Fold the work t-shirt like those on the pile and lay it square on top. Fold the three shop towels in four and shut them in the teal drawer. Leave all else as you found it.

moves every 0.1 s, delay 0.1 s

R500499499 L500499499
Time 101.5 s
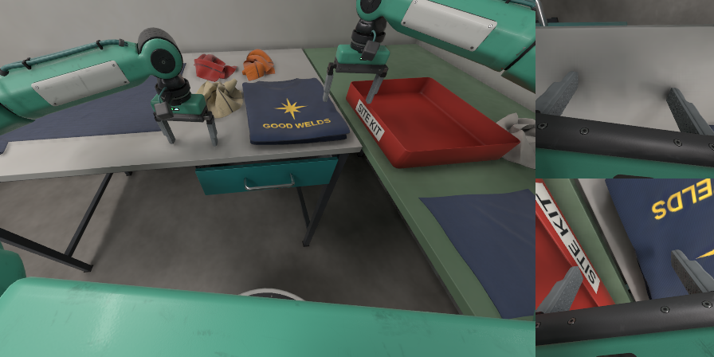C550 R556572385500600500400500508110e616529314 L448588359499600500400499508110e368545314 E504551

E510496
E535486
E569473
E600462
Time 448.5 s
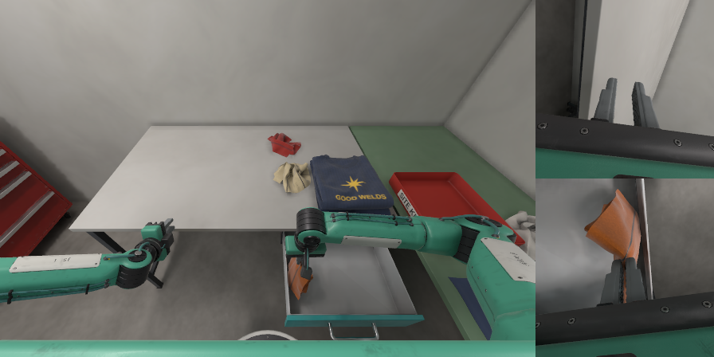C544 R528663319500600500400500499005e619603306 L412651349494546589497411546020e345574270 E500545

R520518500500500509500
R523512499500500510500
R524508499500500511500
R524507499500500512500
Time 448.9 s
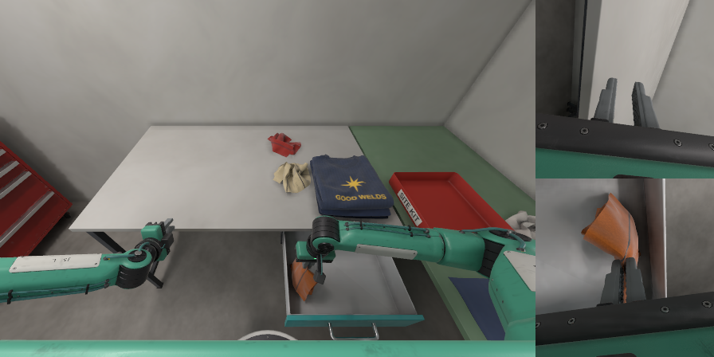C544 R535672319489599499401489499005e629602296 L412651349495546589497411546020e345574270 E500545

R523508500500500513500
R523511499500500512500
R522513500501500512500
R521515500501501512500
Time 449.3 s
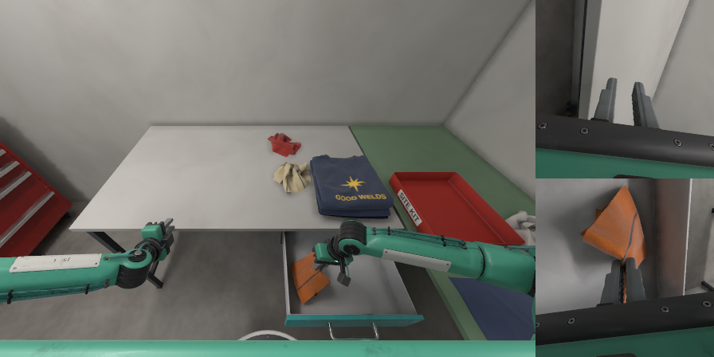C544 R545676319471596499404471499005e642597283 L412651349495546589497411546020e345574270 E500545

R521518500500501512500
R520521500500500512500
R518522500500500511500
R516523499500500511500
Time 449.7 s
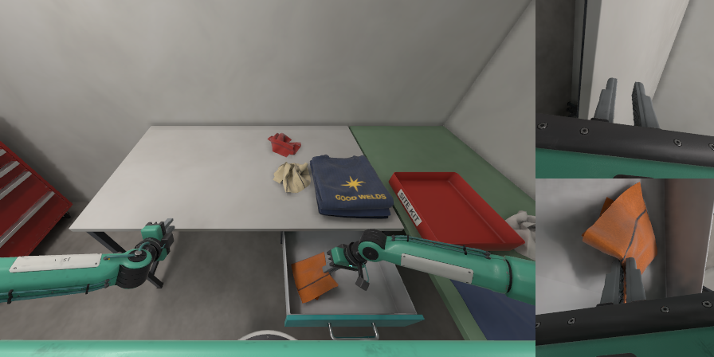C544 R554684320455589500411455499005e648595273 L412651349494546589497411546020e345574270 E500545

R514523499500500510500
R513523499500500508500e498506497
R509518499500500506500
R506513500500500505500
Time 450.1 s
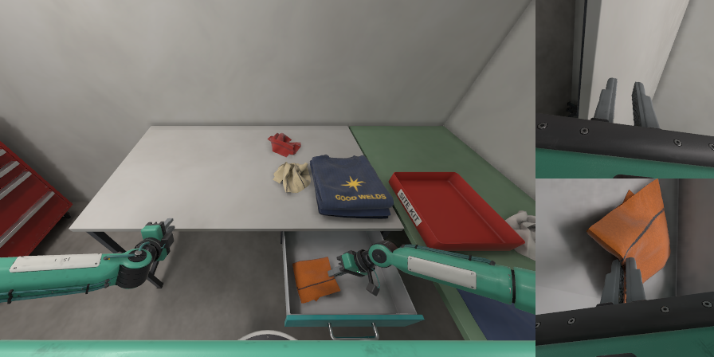C544 R560694319442582499418442500005e649596269 L412651349494546589497411546020e345574270 E500545

R502507499
R500502499
hold
hold
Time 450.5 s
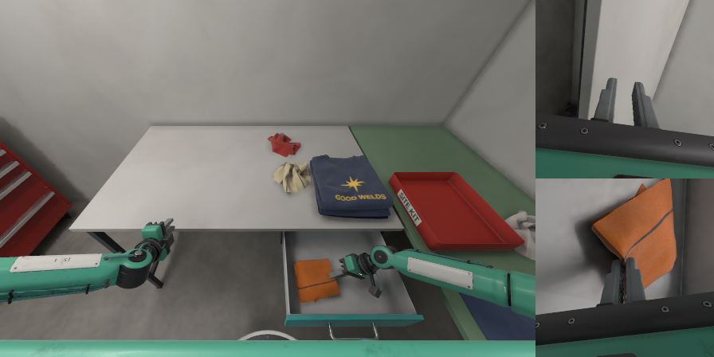C544 R562698320439579499421439500005e648598268 L412651349494546589497411546020e345574270 E500545

hold
hold
R498499499
hold
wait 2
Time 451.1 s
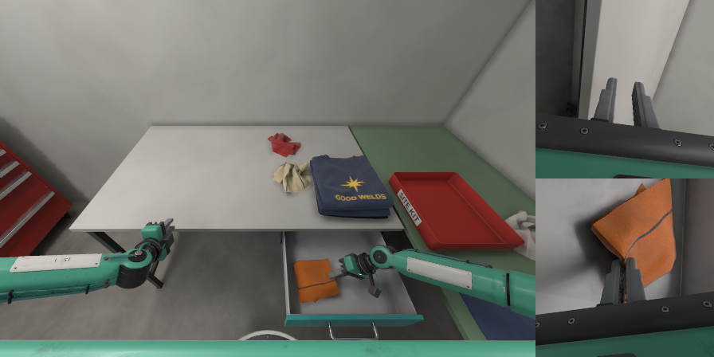C544 R561698319439579499421439500005e648598269 L412651349494546589497411546020e345574270 E500545

R508493499501500497500
R517486499501500493500
R526479500500500489500
R529475500500500487500
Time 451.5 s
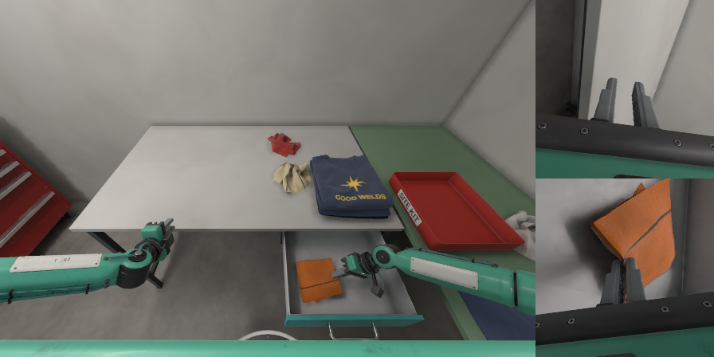C544 R565695319443582500418443499005e650595268 L412651349494546589497411546020e345574270 E500545

R532472500500499486500
R531472499500499486500
R530470500500500486500
R529470499500500486500
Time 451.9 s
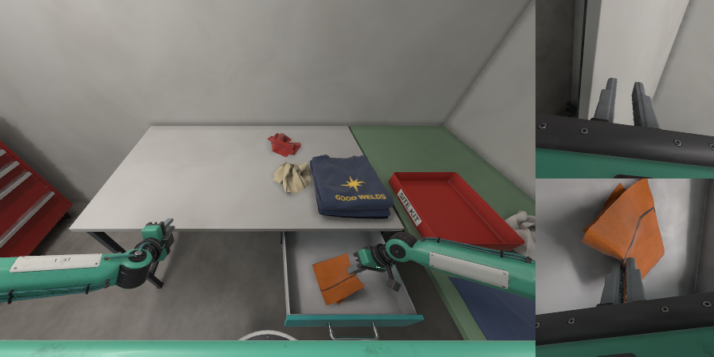C544 R578684320460592500408460499005e655584264 L412651349494546589497411546020e345574270 E500545

R529470499500500486500
R529471500500500486500
R529472500500500486500
R528474499500500486500
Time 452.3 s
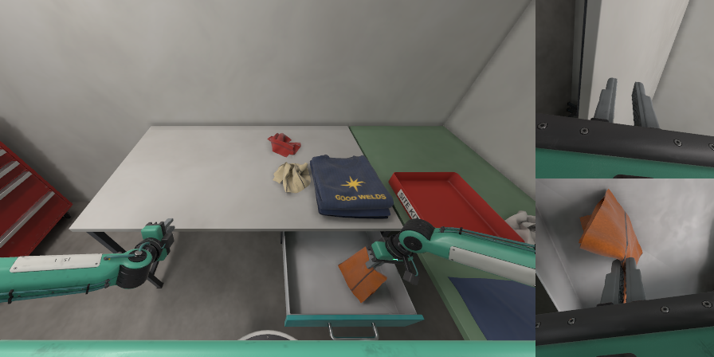C544 R590671320480598500402480499005e658575260 L412651349494546589497411546020e345574270 E500545

R524478499500500487500
R518483499500500490500
R511490500
hold
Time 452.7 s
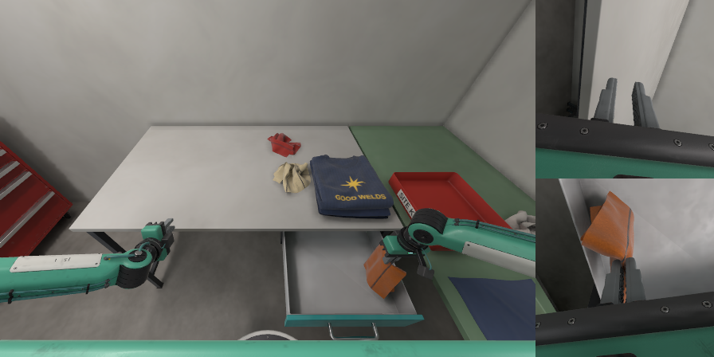C544 R601662320498600500400498499005e660571257 L412651349494546589497411546020e345574270 E500545

hold
hold
R499500499500500499500
hold
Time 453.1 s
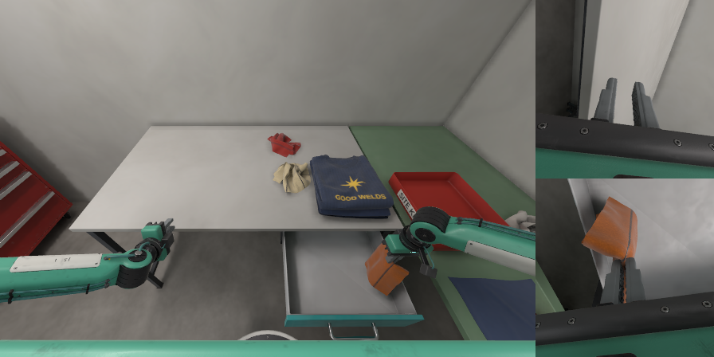C544 R602661320499600500400499499005e660570257 L412651349494546589497411546020e345574270 E500545

hold
R500499499
hold
hold
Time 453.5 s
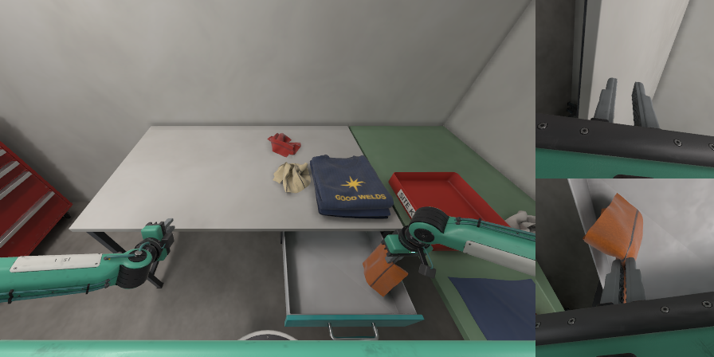C544 R602661320500600500400500499004e660571257 L412651349494546589497411546020e345574270 E500545

hold
hold
hold
hold
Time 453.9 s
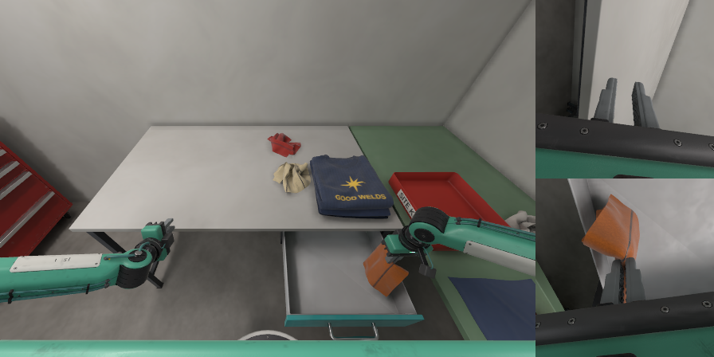C544 R602661320500600500400500499004e660571257 L412651349494546589497411546020e345574270 E500545

hold
hold
hold
hold
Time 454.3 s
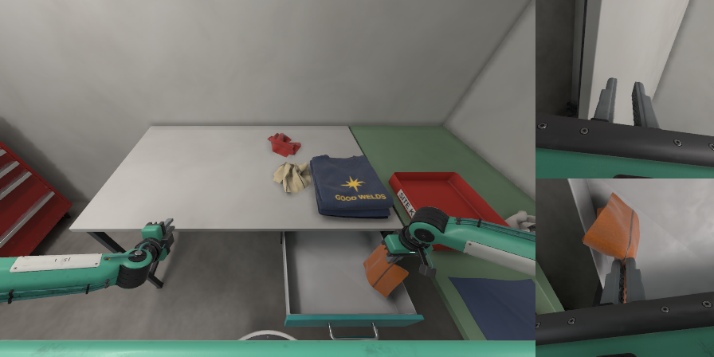C544 R602661320500600500400500499004e660571257 L412651349494546589497411546020e345574270 E500545

hold
hold
hold
hold
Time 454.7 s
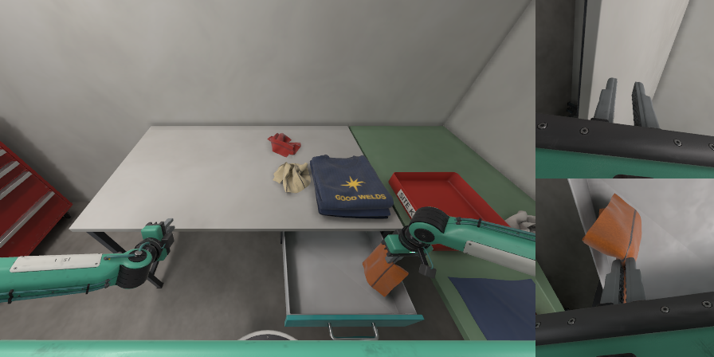C544 R602661320500600500400500499004e660571257 L412651349494546589497411546020e345574270 E500545

hold
hold
hold
hold
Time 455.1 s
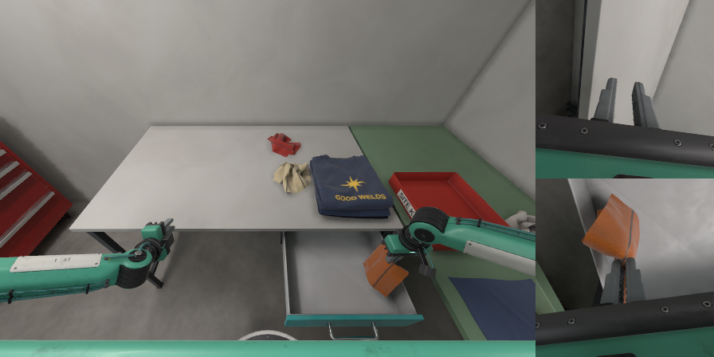C544 R602661320500600500400500499004e660571257 L412651349494546589497411546020e345574270 E500545

hold
hold
hold
hold
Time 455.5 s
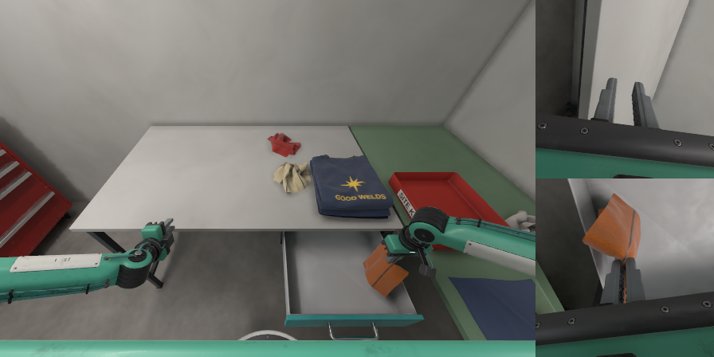C544 R602661320500600500400500499004e660571257 L412651349494546589497411546020e345574270 E500545

hold
R499505499500500499500
R497512499500500498500
R493518499500500496500
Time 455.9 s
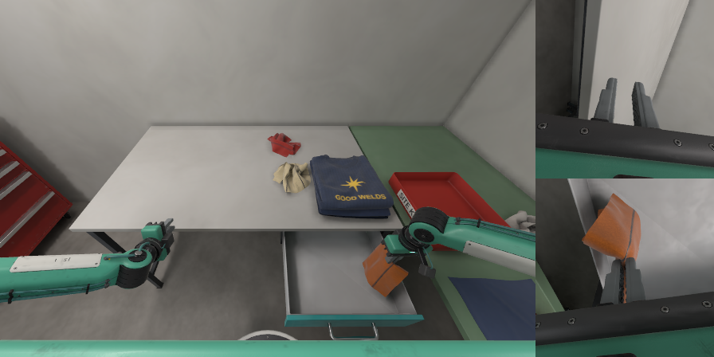C544 R601662320501600500400501499004e660571258 L412651349494546589497411546020e345574271 E500545

R488521499500500493500
R484520499500500492500e489519526
R481517499500500491500
R478514499500500490500
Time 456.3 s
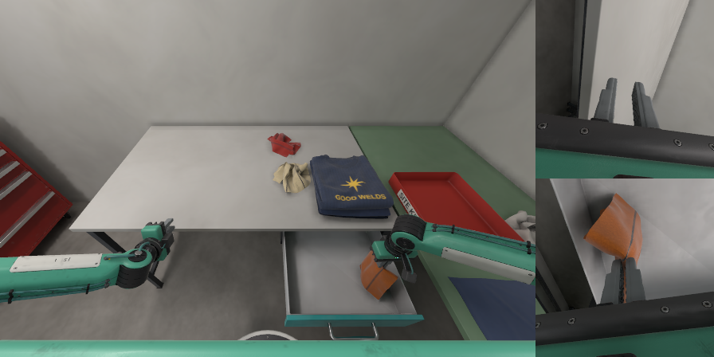C544 R597671320509600500400509499004e656578265 L412651349494546589497411546020e345574270 E500545

R476513499500500490500
R477513499501500490500
R479514499501500490500
R479515499500500490500
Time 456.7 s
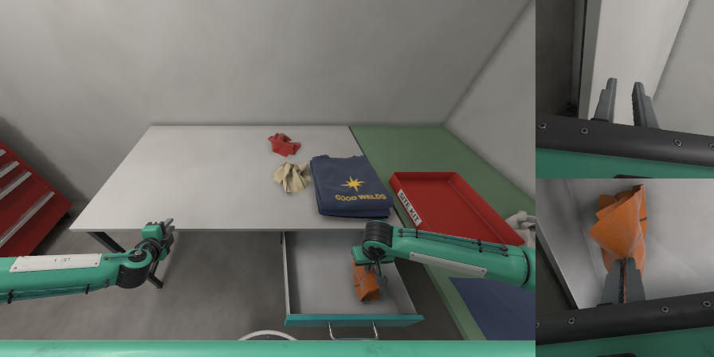C544 R587677320524597500403524499004e649588277 L412651349494546589497411546020e345574270 E500545

R479516499500500490500
R479517499500500490500
R481517499500500489500
R482518499500500489500
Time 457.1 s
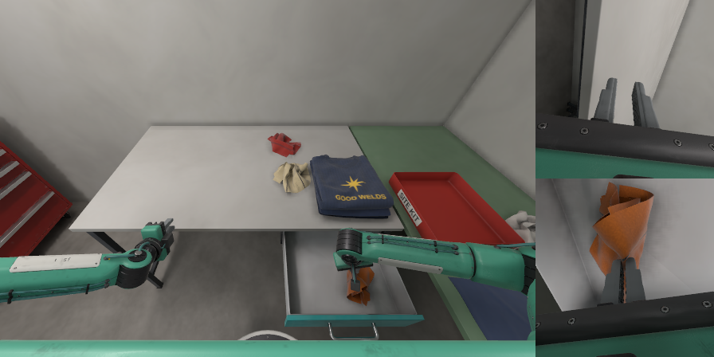C544 R578684320538593500407538499004e638600287 L412651349494546589497411546020e345574270 E500545

R483519499500500490500
R484520498500500490500
R485520499501500490500e467520516
R488518499500499492500
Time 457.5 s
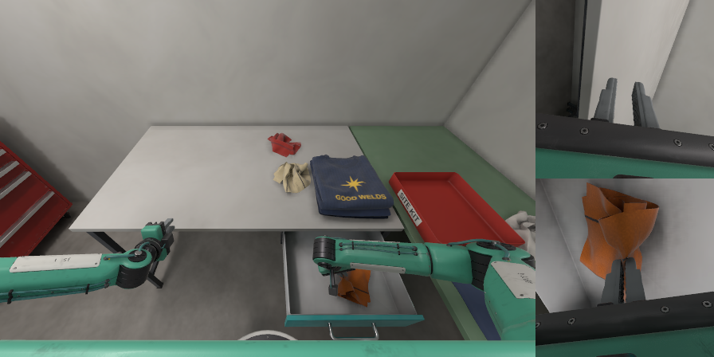C544 R571693320552585500415552499004e624610295 L412651349494546589497411546020e345574270 E500545

R493512500500500494500
R497506499500500497500
R499502499
hold
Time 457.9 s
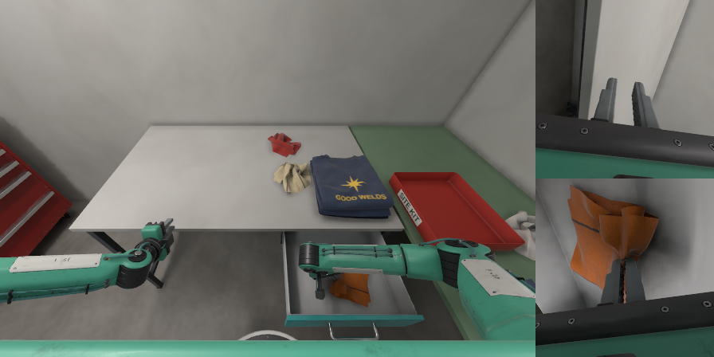C544 R567698319560580500420560499004e616615298 L412651349494546589497411546020e345574270 E500545

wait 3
R501499500
hold
R501500499
R501500499
hold
hold
R504497499500500500518
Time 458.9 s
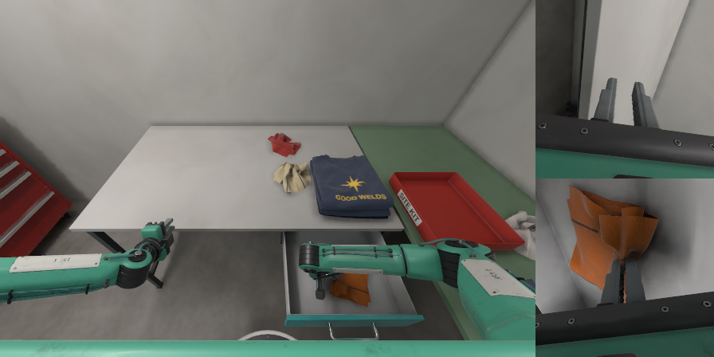C544 R567699319560580500420560499004e616615298 L412651349494546589497411546020e345574270 E500545

R507494499
R503495500
R496497500
R489497499
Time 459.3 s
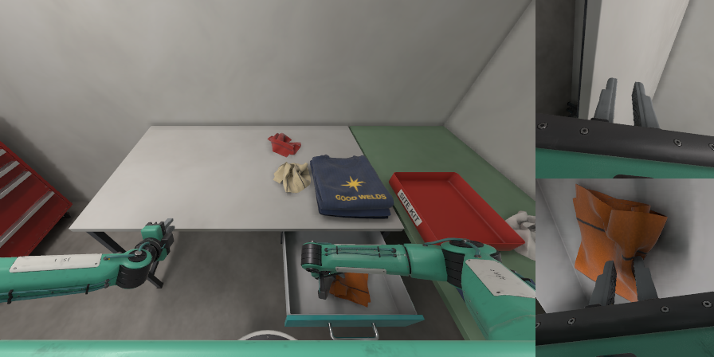C544 R569697320560580500420560499022e617614298 L412651349494546589497411546020e345574270 E500545

R486495499
R484490499
R483485499
R489482500500500505500
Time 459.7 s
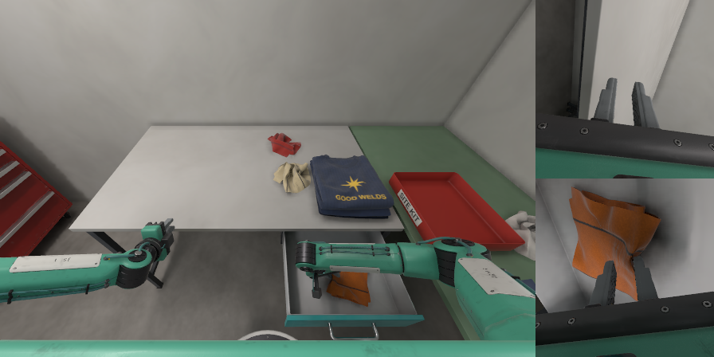C544 R563695319560580500420560499022e614616299 L412651349494546589497411546020e345574270 E500545

R496481501500500510500
R501480502501500512500e522483496
R500480503501500513500
R500479503500501514500
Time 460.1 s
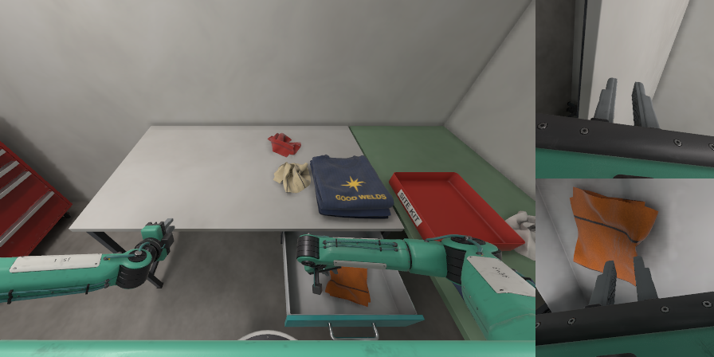C544 R560687320550586501414550499022e619612299 L412651349495546589497411546020e345574270 E500545

R500480502499501514500
R499480502500500513500
R499481502500500511500
R500488501500500507500
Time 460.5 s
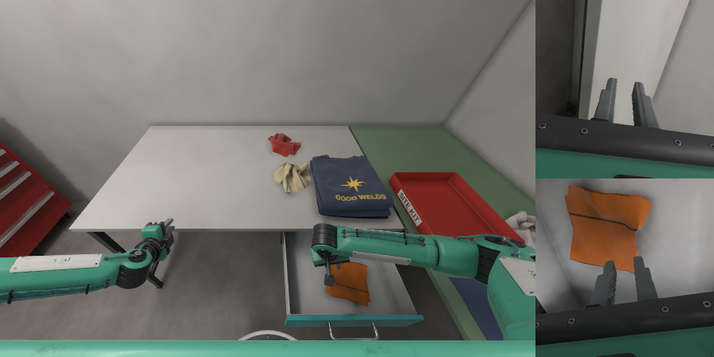C544 R560678322532595500405532499022e628605295 L412651349495546589497411546020e345574270 E500545

hold
hold
hold
hold
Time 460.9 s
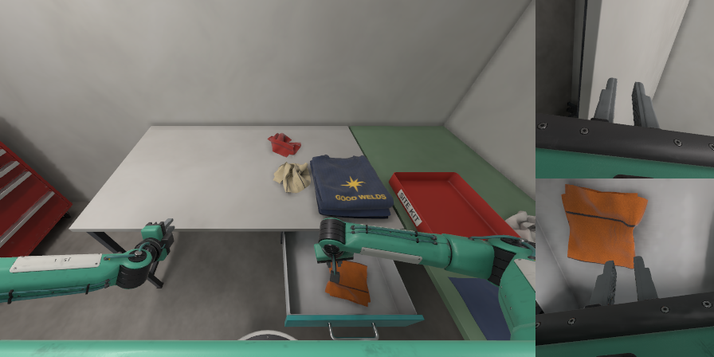C544 R559676322526597500403526499022e631603293 L412651349494546589497411546020e345574270 E500545

R499489500501500501500
R496477501502500503500
R493465503503500505500
R489457506503499507503e506483506
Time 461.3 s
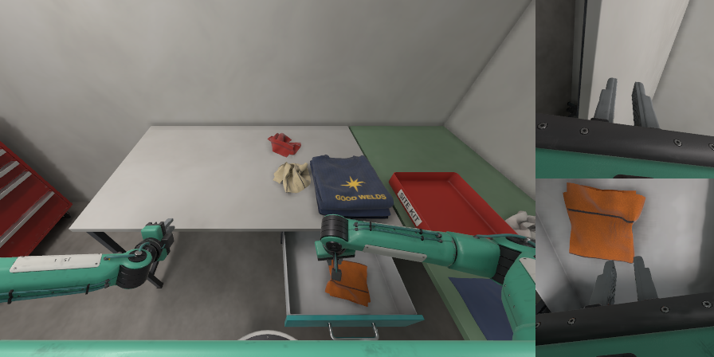C544 R558669323523597502403523500022e632602293 L412651349494546589497411546020e345574270 E500545

R485453510503499508500e504482509
R481455514505499509500e500485510
R476463521508499508500
R471470529510499507503
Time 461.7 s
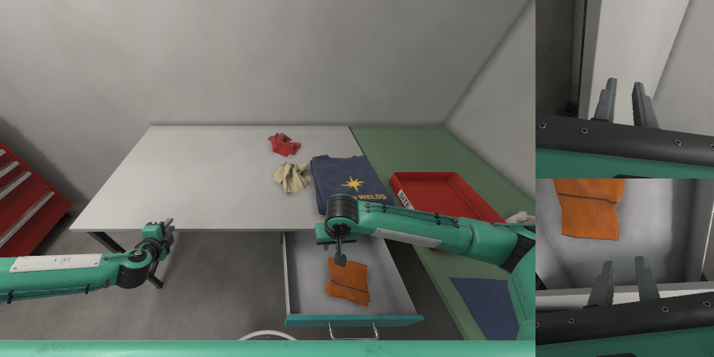C544 R551650328511599509401511499025e634595296 L412651349494546589497411546020e345574270 E500545

R469477536511499505500
R470483539511500504500
R472487541510500503500
R473489543510499503500
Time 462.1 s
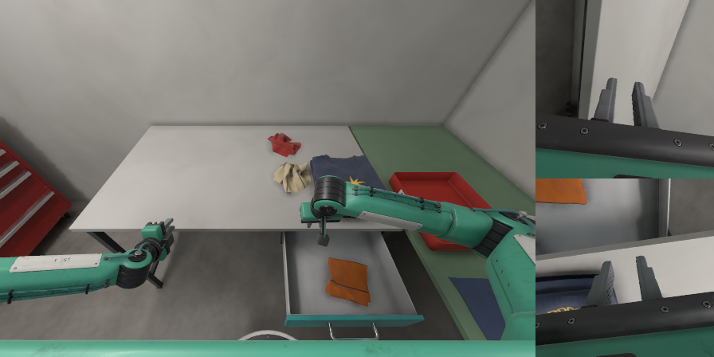C544 R538641344504597524400504500028e626594305 L412651349494546589497411546020e345574270 E500545

R475491545511499503500e478498519
R478495546511500503503e479499516
R481501547511500502500e479501514
R485508547510500501500e479503512
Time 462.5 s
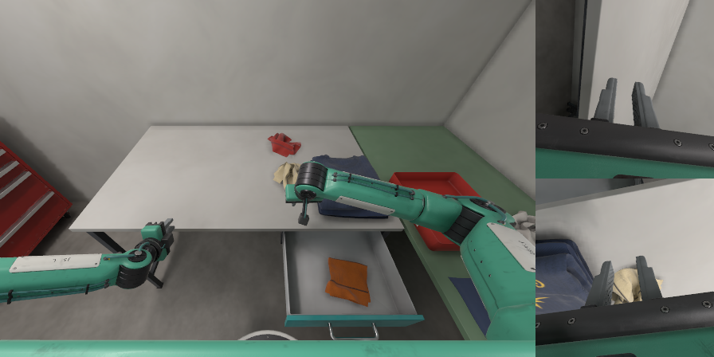C544 R527639364500592538400500500031e616594313 L412651349494546589497411546020e345574270 E500545

R488514547510500500500e480506510
R491518544509500500500e481508507
R494517535507500500500e485507505
R498514524505500500500
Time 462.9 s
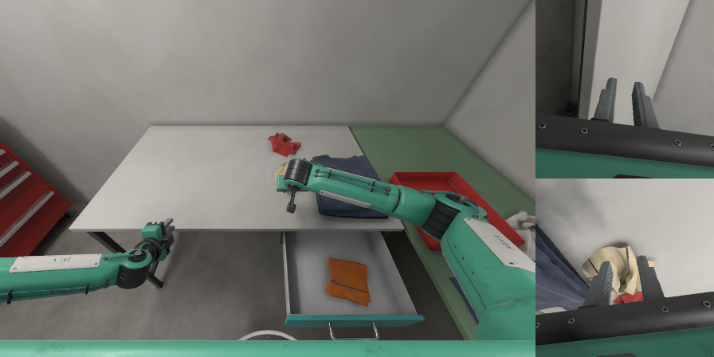C544 R522645383500587550400500500031e607596317 L412651349494546589497411546020e345574270 E500545

R500508512
L501498499
R501499499501500501500
hold
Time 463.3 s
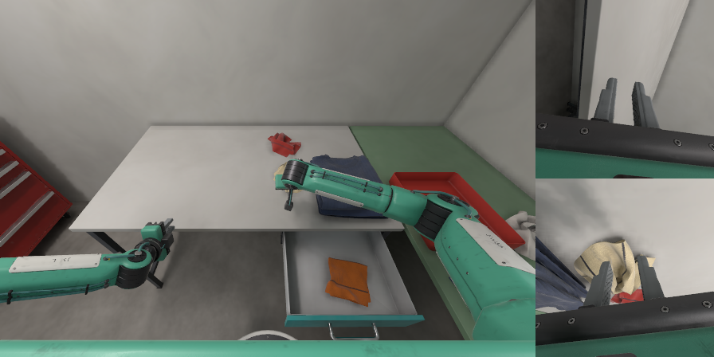C544 R521648388500585552400500500031e604597318 L412651349494546589497411546020e345573270 E500545

R501500499
R501500501500500500503
R502503507496500500500
R504507513493499500506
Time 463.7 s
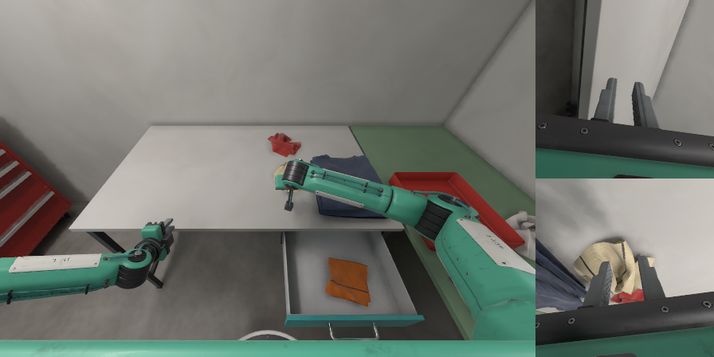C544 R521648389500585552400500500034e604598318 L412651349494546589497411546020e345573270 E500545

R504511516491499500500
R504515515491500500500
R503517513491500500500
R502520511492500500500
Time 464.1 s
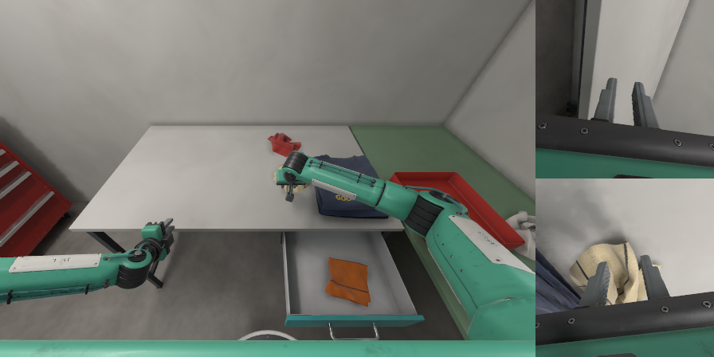C544 R523654396500591540400500499039e600597320 L412651349494546589497411546020e345573270 E500545

R502521508493500500500
R501520505495500500500
R500512502497500500500e490501503
R501503500
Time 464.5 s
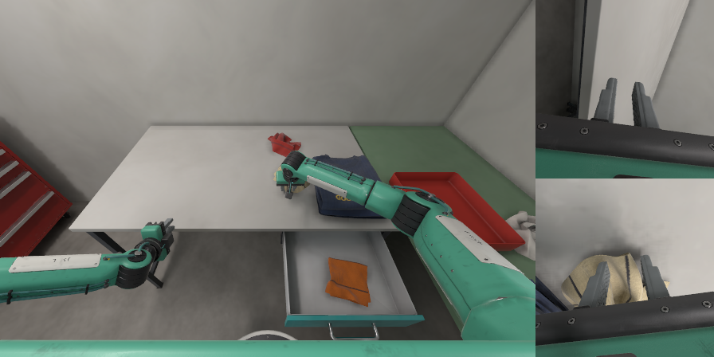C544 R523663399500595531400500499039e594599322 L412651349494546589497411546020e345573270 E500545

hold
hold
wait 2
R500500499
R500503499
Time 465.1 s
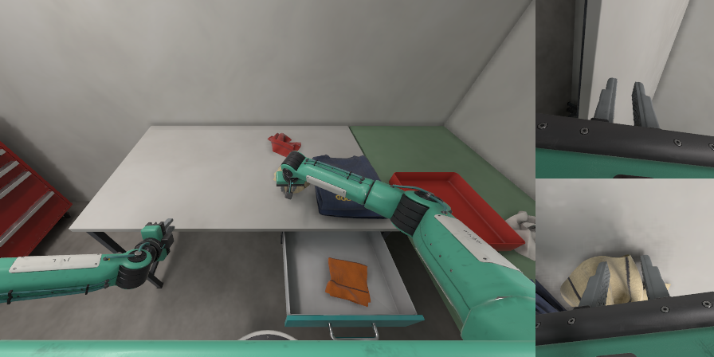C544 R523663399500595531400500499039e593599322 L412651349494546589497411546020e345574270 E500545

R501505499
R501505499
R501504499
hold
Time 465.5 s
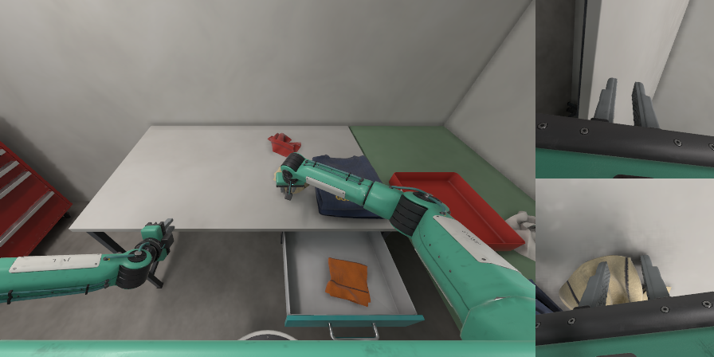C544 R523665400500595531400500499039e593600322 L412651349494546589497411546020e345574270 E500545

hold
hold
R501503499500500500492
hold
R501502499
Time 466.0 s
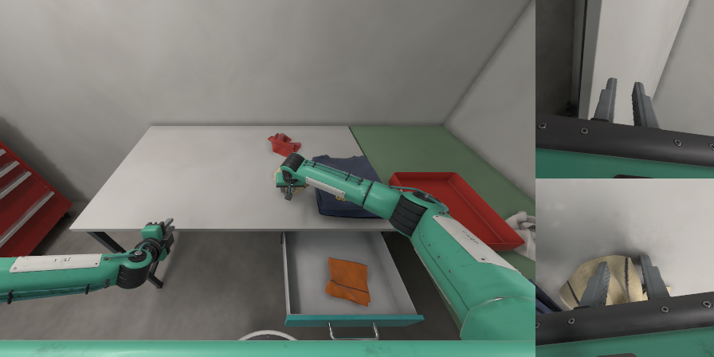C544 R523665400500595531400501499035e593600322 L412651349494546589497411546020e345574270 E500545

R501501499
R501501499500500501490
hold
R500501499
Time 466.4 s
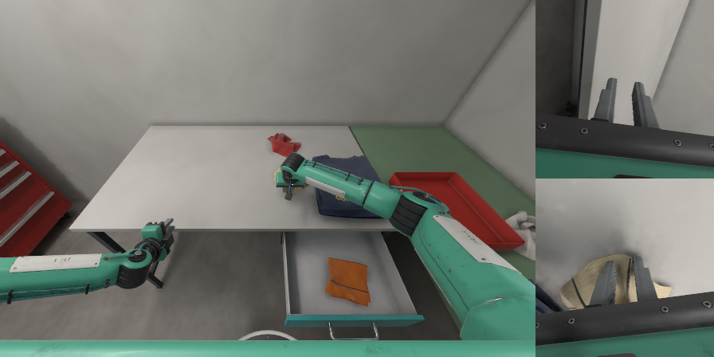C544 R523665400500595531400501499021e593600322 L412651349494546589497411546020e345574270 E500545

hold
R500501499500500500490
R501501499500500500490
hold
